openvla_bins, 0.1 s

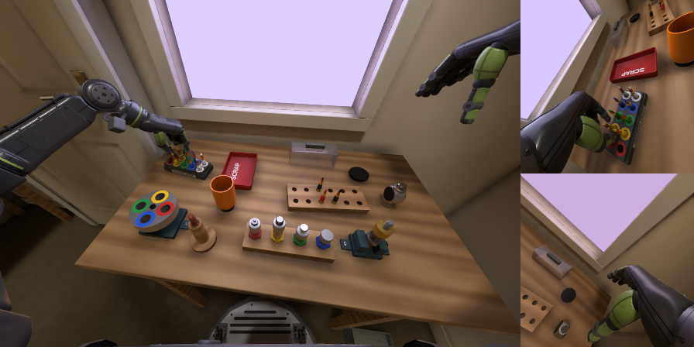R 359 -140 340, 0 70 72, 0 -72 70, 96, tips 15 -12 123, 21 106 124, 4 106 125, -13 107 122, -28 104 102. L -260 -68 558, 2 69 72, -86 37 -34, 9, tips 14 -30 124, 15 -64 125, 7 -44 70, -10 -41 62, -22 -40 56. Camera 411, 0 -70 -72

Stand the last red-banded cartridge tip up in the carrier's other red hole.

128 128 128 128 128 128 255 128 128 128 128 128 128 128 128 128 128 128 128 128 128 128 128 121 120 128 128 128 24 128 128 128 128 128 128 128 128 128 128 128 129 128 128 128
